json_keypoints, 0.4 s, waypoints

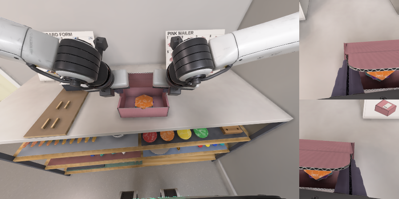R 486 -90 135, 62 -1 -78, -7 -100 -5, 2. L 489 113 134, 62 -1 -78, 5 -100 5, 2. Base. Camera 150 -4 420, 70 -3 -72, -4 -100 0
{"right": {"points": [411.4, -89.3, 228.6, 486.8, -79.6, 135.1, 485.2, -101.2, 134.1]}, "left": {"points": [414.4, 113.6, 228.4, 489.3, 101.9, 134.8, 488.2, 123.5, 133.7]}, "base": [0.0, 0.0, 0.000]}

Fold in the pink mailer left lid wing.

{"right": {"points": [395.3, -90.9, 208.1, 480.0, -81.7, 123.0, 479.6, -101.7, 122.8]}, "left": {"points": [398.2, 116.6, 206.0, 483.4, 105.4, 121.7, 483.3, 125.7, 121.3]}, "base": [0.1, 0.0, 0.000]}
